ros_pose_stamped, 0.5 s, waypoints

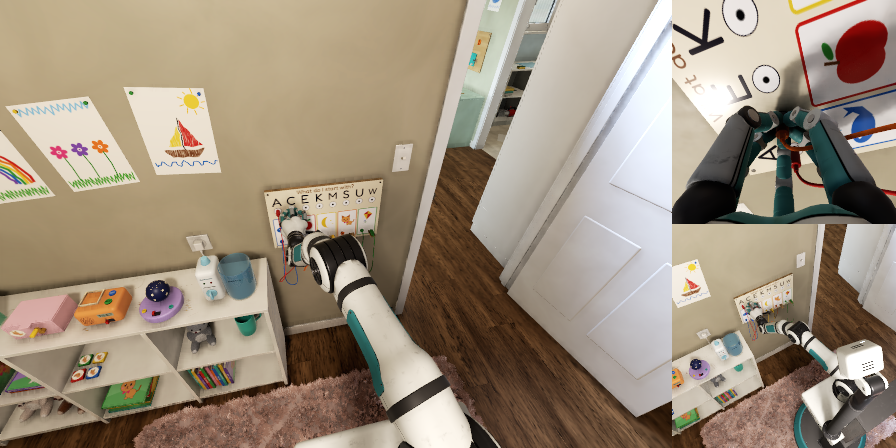R 943 157 974, 100 0 0, 0 95 -31, 8, tips 0 -15 146, 12 -5 146, 7 8 145, -7 9 147, -13 -5 145. Base. Head -12 40. Camera 20 169 1668, 75 -16 -64, -21 -98 0
pose: {position: {x: 0.9432, y: 0.1569, z: 0.9737}, orientation: {x: -0.110, y: 0.700, z: -0.112, w: 0.697}}
gripper: {position: 0.0085}
thumb: {thumb_x: 0.0000, thumb_y: -0.0148, thumb_z: 0.1462}
index: {index_x: 0.0118, index_y: -0.0049, index_z: 0.1460}
middle: {middle_x: 0.0068, middle_y: 0.0084, middle_z: 0.1447}
ring: {ring_x: -0.0065, ring_y: 0.0090, ring_z: 0.1466}
little: {little_x: -0.0131, little_y: -0.0048, little_z: 0.1453}
base: {forward: 0.0000, left: 0.0000, turn_left: 0.000}
head: {pan: -0.208, tilt: 0.698}

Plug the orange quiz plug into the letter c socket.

pose: {position: {x: 0.9410, y: 0.1568, z: 0.9750}, orientation: {x: -0.110, y: 0.699, z: -0.111, w: 0.698}}
gripper: {position: 0.0000}
thumb: {thumb_x: 0.0000, thumb_y: 0.0003, thumb_z: 0.1381}
index: {index_x: -0.0097, index_y: 0.0027, index_z: 0.1324}
middle: {middle_x: -0.0039, middle_y: -0.0074, middle_z: 0.1322}
ring: {ring_x: 0.0072, ring_y: -0.0094, ring_z: 0.1320}
little: {little_x: 0.0058, little_y: 0.0016, little_z: 0.1330}
base: {forward: 0.0012, left: 0.0001, turn_left: 0.000}
